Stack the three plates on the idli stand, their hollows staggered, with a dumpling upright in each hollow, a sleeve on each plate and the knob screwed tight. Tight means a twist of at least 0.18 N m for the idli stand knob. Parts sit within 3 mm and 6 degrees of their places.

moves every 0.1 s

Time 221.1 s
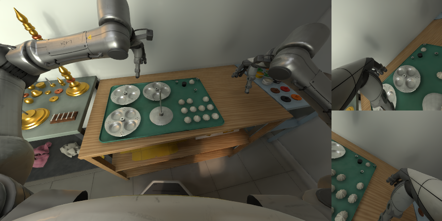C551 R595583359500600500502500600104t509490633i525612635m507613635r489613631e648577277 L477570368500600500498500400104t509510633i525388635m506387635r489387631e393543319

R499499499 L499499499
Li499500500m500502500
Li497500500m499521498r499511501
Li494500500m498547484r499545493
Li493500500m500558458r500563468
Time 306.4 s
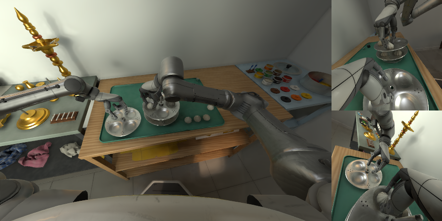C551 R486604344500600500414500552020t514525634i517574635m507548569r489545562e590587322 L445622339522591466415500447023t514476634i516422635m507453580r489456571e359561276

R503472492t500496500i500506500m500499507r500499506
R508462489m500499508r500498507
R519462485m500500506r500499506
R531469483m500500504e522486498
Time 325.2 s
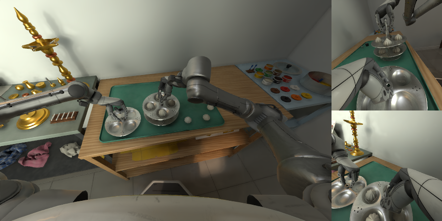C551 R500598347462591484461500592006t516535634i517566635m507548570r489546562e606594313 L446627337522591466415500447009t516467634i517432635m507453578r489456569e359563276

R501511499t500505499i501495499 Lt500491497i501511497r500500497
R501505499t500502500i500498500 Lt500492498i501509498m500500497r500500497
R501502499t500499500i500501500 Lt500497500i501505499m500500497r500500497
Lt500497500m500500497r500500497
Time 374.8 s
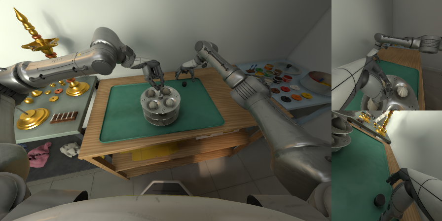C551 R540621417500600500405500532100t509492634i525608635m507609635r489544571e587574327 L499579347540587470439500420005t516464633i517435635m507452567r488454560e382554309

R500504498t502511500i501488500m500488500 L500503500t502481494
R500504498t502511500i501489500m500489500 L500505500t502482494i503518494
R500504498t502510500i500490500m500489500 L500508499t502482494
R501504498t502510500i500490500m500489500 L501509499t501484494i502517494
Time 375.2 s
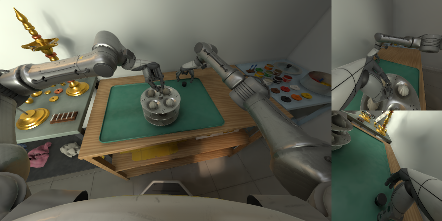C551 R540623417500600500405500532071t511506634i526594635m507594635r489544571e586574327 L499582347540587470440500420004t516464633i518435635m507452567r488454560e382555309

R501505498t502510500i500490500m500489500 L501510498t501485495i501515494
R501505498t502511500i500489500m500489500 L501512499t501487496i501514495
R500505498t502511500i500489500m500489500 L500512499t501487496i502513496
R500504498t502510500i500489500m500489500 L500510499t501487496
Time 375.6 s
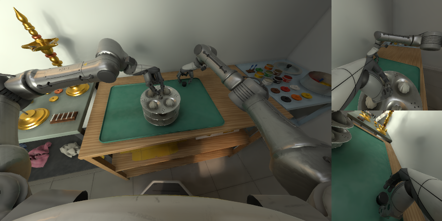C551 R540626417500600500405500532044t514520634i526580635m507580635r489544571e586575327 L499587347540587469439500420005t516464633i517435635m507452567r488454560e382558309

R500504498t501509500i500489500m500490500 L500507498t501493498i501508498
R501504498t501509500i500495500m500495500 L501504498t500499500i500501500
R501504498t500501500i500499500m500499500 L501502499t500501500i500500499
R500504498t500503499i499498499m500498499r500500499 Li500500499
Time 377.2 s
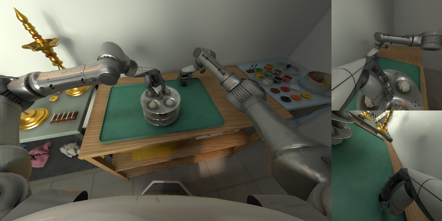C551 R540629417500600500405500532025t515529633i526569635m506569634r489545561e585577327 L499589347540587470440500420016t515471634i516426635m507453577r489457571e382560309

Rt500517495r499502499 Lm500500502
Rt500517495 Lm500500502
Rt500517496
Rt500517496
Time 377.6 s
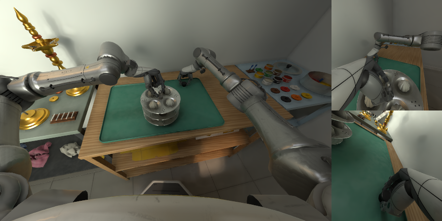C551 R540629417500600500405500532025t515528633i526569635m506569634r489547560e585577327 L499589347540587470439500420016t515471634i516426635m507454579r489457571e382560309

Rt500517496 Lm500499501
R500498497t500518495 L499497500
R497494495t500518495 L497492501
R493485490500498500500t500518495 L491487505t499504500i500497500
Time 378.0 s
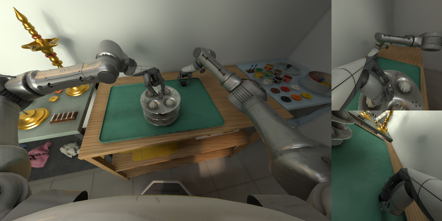C551 R539628416500600500405500532025t515529633i526570635m506570634r488547560e585577326 L498587348540587469440500420016t515472634i516426635m507453580r489457571e381559308

R488473483500494500500t499518495 L481482510t499508500i500493500
R484465476500491500500t499518495 L469485515i500493500
R481461470500488500500t499518495e511490499 L459494519t499505500
R480461465500487500500t499518495e512490499 L454507521
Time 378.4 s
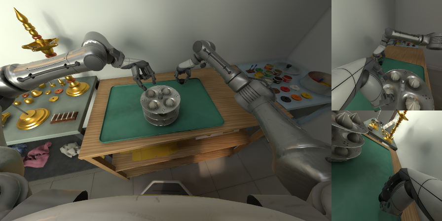C551 R532615407501600501402500519025t515529633i526570635m506570634r488547560e591577325 L484584355540587470440500420028t514479634i516419635m507453580r489457571e375554303

R479462463499486501500t499518495 L454518519
R479465461499486501500t499518495 L456527517
R480465461499486500500t499518495 L458531515
R480465459499486500500t499517495 L460533513
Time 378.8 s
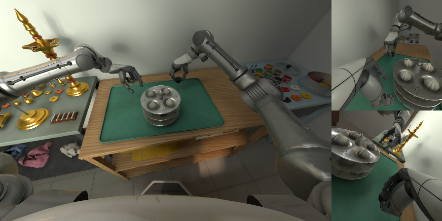C551 R524601391501600501400501500025t515529633i526570635m506570634r488547560e596574324 L466595362540586469439500420028t514480634i516419635m507453580r489457571e369557294

R479465459499485501500t499517495 L462532512e494509490
R478467458499485501500t499517495 L466529511
R478469458498486500500t499517495 L472524509
R478470457498486500500t499517495 L479519506
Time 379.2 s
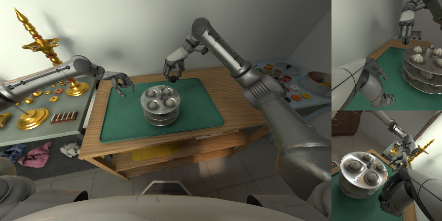C551 R515588374501600501402501480025t515529633i526570635m506570634r488547560e596571325 L453607367540586469439500420028t514480634i516419635m507453580r489457571e367560290

R477471456499486500500t498517495 L487512504
R477475455499486501500t498517495 L493506502
R476479455499486501500t498517495
R478486458499487500500t498517495
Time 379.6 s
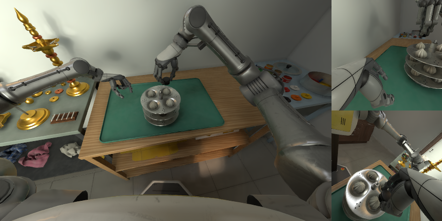C551 R505579357500600501408501461025t515529633i526570635m506570634r488547560e593568327 L450609368540586469439500420028t514480634i516419635m507453580r489457571e366562289

R481494464499489500500t498517495e488498504
R485500472499492500500t498517495
R491502482499495501500t498517495
R496502490499497501500t498517495
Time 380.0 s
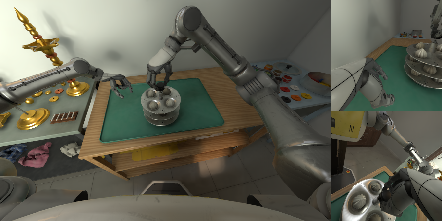C551 R500579347500600500412500452025t515529633i526570635m506570634r488547560e590568328 L450609368540586469439500420028t514480634i516419635m507453580r489457571e366562289

R499501495t498517495
Rt498517495
Rt498517495
Rt498517495
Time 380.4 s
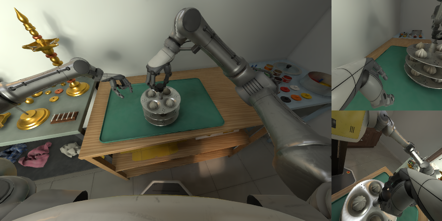C551 R499580346500600500412500452025t515529633i526570635m506570634r488547560e589569328 L450609368540587470439500420028t514480634i516419635m507453580r489457571e366562289

Rt497517495
Rt497517495
R502500500t497517495
Rt497517495
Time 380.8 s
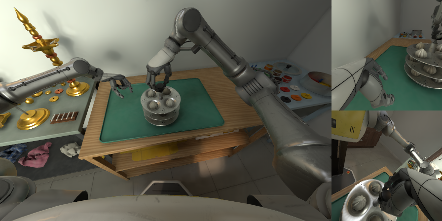C551 R500580347500600500412500452025t515529633i526570635m506570634r488547560e589569328 L450609368540587470439500420028t514480634i516419635m507453580r489457571e366562289

Rt497517495
Rt497517495
Rt497517495i498490497
Rt497517495
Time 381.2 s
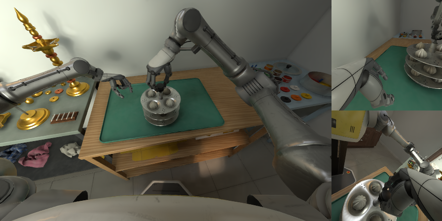C551 R500580347500600500412500452025t515529633i526570635m506570634r488547560e590569328 L450609368540587469439500420028t514480634i516419635m507453580r489457571e366562289

R501502499t497517495
R501505499t497517495
R501507499t497517495
R501506499t497517495
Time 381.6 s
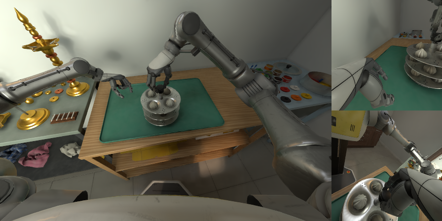C551 R500582347500600500412500452025t515529633i526570635m506570634r488547560e590570328 L450609368540587470439500420028t514480634i516419635m507453580r489457571e366562289

R501504499t496517495
Rt496517495
R501501499t496517495m501493498
Rt496517495
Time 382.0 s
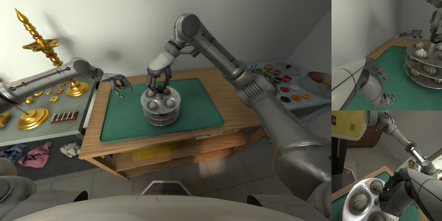C551 R500583347500600500412500452025t515528633i526569635m507569634r488547560e590571328 L450609368540587470439500420028t514480634i516419635m507453580r489457571e366562290

Rt496517495m500493498
Rt496517495
R501501499501501499500t496517495
R501501499501511499500t496517496
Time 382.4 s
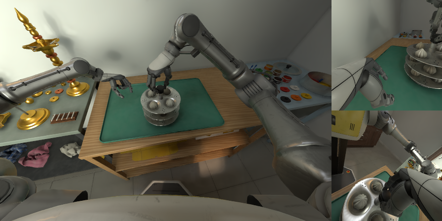C551 R500583347500600500412500453025t515528633i526569635m507569634r488547560e590571328 L450609368540587470439500420028t514480634i516419635m507453580r489457571e366562289

R502501499500523500500t496517496
R502501499500537500500t496518495i499491498
R502502499500546500500t496518495
R502502499501551500500t496517495e516507492
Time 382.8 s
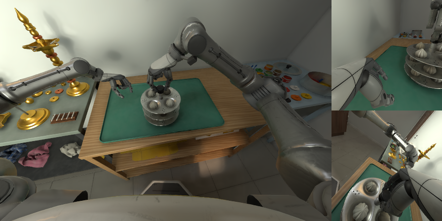C551 R500583347500600500400500505025t515529633i526569635m507570635r488547560e598572325 L450609368540586470439500420028t514480634i516419635m507453580r489457571e366562290

R502502499501552500500t496517495i498491497
R501502498500552500500t496517495
R501502498500552500500t496517495e487504504
R501502498501552500500t495517495
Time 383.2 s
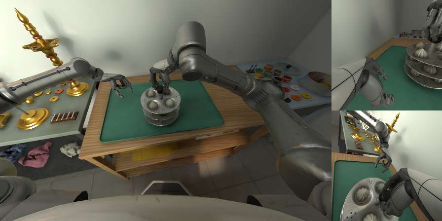C551 R500583347500600500429500571025t515529633i526569635m507570635r488547560e598574324 L450609368540586469439500420028t514480634i516419635m507453580r489457571e366562290

R500501498501552500500t495517495e480474513
R500501498500552499500t495517495e484445516
R500501498500552499500t495517495e478426516
R500501498500552499500t495517495e470423512
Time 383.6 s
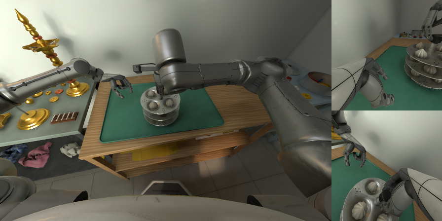C551 R499583347500600500495500600025t515529633i525569635m507570635r488547560e589555330 L450609368540587469439500420028t514480634i516419635m507453580r489457571e366562289

R501501498500552499500t495517495e464421506
R500501498500552499500t495517495e458423500
R500501498500551499500t496513496i499493498m500494498e454425493
R501501498500545500500t498505499i500497499m500498499e458436488
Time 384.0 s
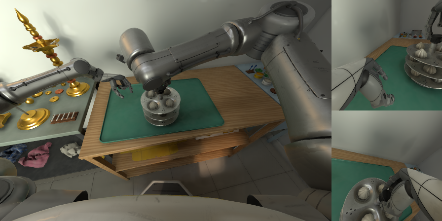C551 R500583347500600500562500579025t515529633i526570635m507570635r488547560e574524330 L450610368540587469439500420028t514480634i516419635m507453580r489457571e366562290

R501501498500536500500t500499500i499500500m499500500e464448485
R501500499500522500500i499500500m500501500e476470490
Rt500499500i500501500
Rt500499500
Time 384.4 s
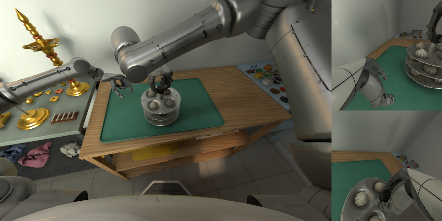C551 R500583347500600500580500560029t515527633i525571635m507572635r488547560e565510326 L450609368540587469439500420028t514480634i516419635m507453580r489457571e367562290

Rt500497500i500502500m500502500
Rt499496500i500503500m500503500
Rm500503500
R501500499500491500500t500499500i500504500m500504500r500498504e501489495
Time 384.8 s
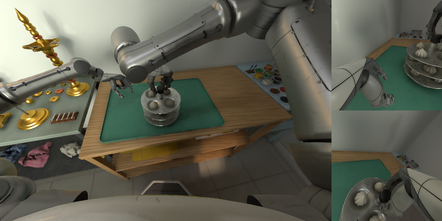C551 R500584347500600500579500561035t514523633i526574635m507575635r488547560e564510326 L450609368540587469439500420028t514480634i516419635m507453580r489457571e367562289

R501500499500479500500r500499505e510485493
R501498498500465500500t500500501i500503501r500499506
R502498498500454500500r501499506
R502499499500448501500m500501500r501499505
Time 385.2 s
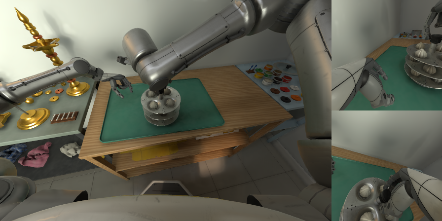C551 R500583347501600500537499593039t514523634i526578636m507578635r489545568e573506324 L450609368540587470439500420028t514480634i516419635m507453580r489457571e367562290

R502500499499447501500r500498504
R501500499500447501500
R501499499500447501500
R501499499500447501500r500500501
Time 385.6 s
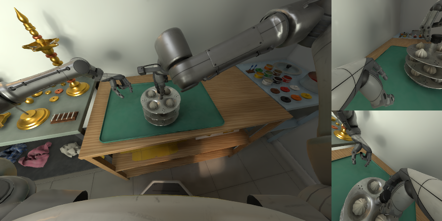C551 R499583347501600500464501593039t514523634i526578636m507578635r489543571e594513322 L450609368540587470439500420028t514480634i516419635m507453580r489457571e366562289

R502499499500447501500
R502499500500448501500e532504487
R502498500499450501500
R501498500499452502500
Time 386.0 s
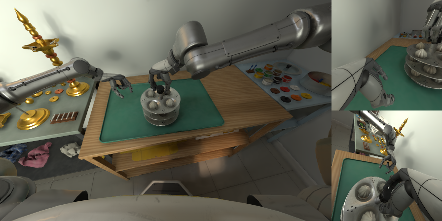C551 R500583347502600500411502545039t514523634i526578636m507578635r489543572e607515317 L450609368540587470439500420028t514480634i516419635m507453580r489457571e366562289

R500498500499455502500e500508503
R500498501500457501500e498533513
R501499499499454500500
R501499498499449500500
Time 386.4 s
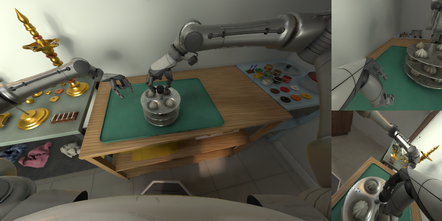C551 R500583347501600501402501483039t514523634i526578636m507578635r489543572e606524321 L450609368540587470439500420028t514480634i516419635m507453580r489457571e366562289

R500498498498447500500
R500498498498446500500
R500499498499446500500
R500499498499448500500t500502500i500497500m500499501e448512516
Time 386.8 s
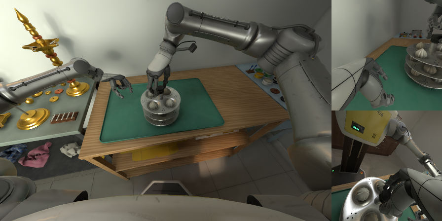C551 R500583347499600501440500420039t514523634i526578636m507578635r489543572e592536329 L450609368540587470439500420028t514480634i516419635m507453580r489457571e366562289

R501499498499455499500t501505500i500494500m500495501
R501498498499464498500t501505500i500494500m500492500
R501498498500479498500t501505500i500494500m500494500
Rt501504500i500495500m500494500
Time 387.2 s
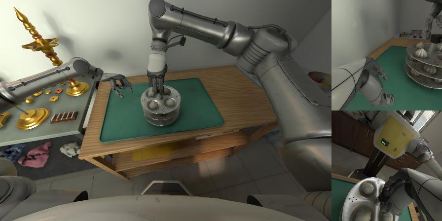C551 R500583347500600500479500402028t515528634i526571636m507571636r489543572e578537332 L450609368540587470439500420028t514480634i516419635m507453580r489457571e367562289

Rt500504499i500497499m500498499r500500499
R502500499500502500500t501512497i499494498m500495498r500500497
R501500499500513500500t502520494i498490497m500492496
R501499499500526500500t502521494i498490497r500500497
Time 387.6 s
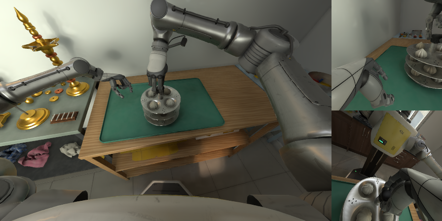C551 R500583347500600500467500405025t515530634i526570636m507570635r489543569e579537332 L450609368540586469439500420028t514480634i516419635m507453580r489457571e367562289

R502499499500539500500t502521494i498488497m499490497r500500497e536495492
R502499498501548500500t502521494m499490497r500500497
R502499498501552501500t502520494r500500497e547485484
R501499498501553501500t502521494r500501497
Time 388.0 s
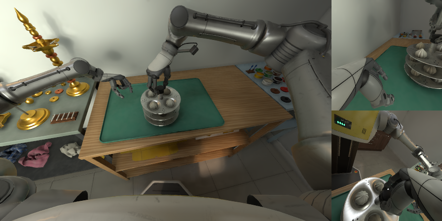C551 R500583347501600500416501446024t515530634i526570636m506569635r489544565e595533327 L450609368540586469439500420028t514480634i516419635m507453580r489457571e366562289

R501499499500554501500t502521493r500501497
R501499499500553501500t501521494m500491496r500501497e529466479
R502499498501551501500t501521494
R501499498501548500500t501521494i498488496r500501498
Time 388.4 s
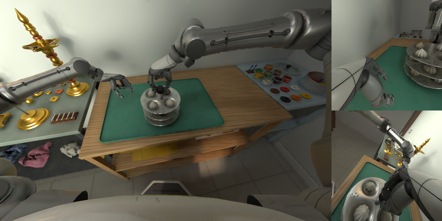C551 R500583347501600500401501517024t515530634i526570636m506570635r489545562e607520319 L450609368540586469439500420028t514480634i516419635m507453580r489457571e366562289

R501499497501548500500t501521494e505496496
R501499497501550501500t501521494r500502499
R501499498501553501500t501521494
R500499498501554500500t501520494
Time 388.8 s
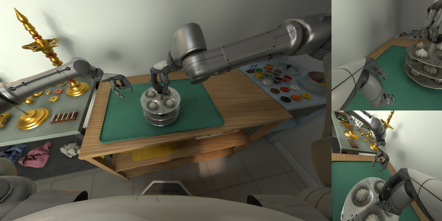C551 R500583346500600499436501577024t515530634i526570636m506570635r489547560e606520319 L450609368540587469439500420028t514480634i516419635m507453580r489457571e366562289

R499499498501554499500t501520494
R499499498501554499500t501520494e451487515
R500499498501554499500t501520494
R500499498501553499500t501520494e444484509
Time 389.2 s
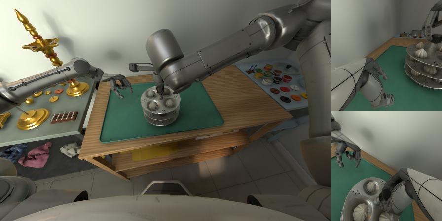C551 R500583347499600500507500600024t515530634i526570636m506570635r489547560e589516325 L450609368540587469439500420028t514480634i516419635m507453580r489457571e366562289

R500499499500553499500t501520494
R500499499500553498500t500518495i498489497m500491497e442473498
R500499499500548498500t500508498i499495499m500496499e445464490
R500498499500539498500t500500499i500501500m500501500e453466486
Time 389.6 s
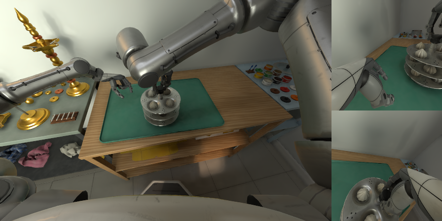C551 R500583347500600500569500572025t515530634i526571636m506571635r489547560e568506324 L450609368540587469439500420028t514480634i516419635m507453580r489457571e367562290

R500498498500525499500t500499500
hold
R501499499500503500500t500499500i500500499m500500499
Rt500498500i500501500m500501500
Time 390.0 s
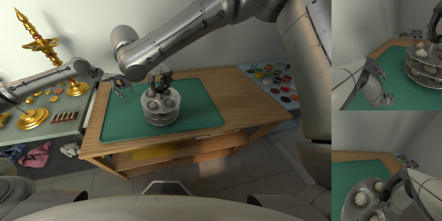C551 R500583347500600500580500560029t515528634i526572635m506573635r489547560e561501322 L450609368540587469439500420028t514480634i516419635m507453580r489457571e367562289

Rt499495500i500506500m500505500r500499502
Rt499495500i500507500m500506500r500498505
R501499499500493500500i500504500m500504500r500499506
R502500499500481500500t500499500r500499506
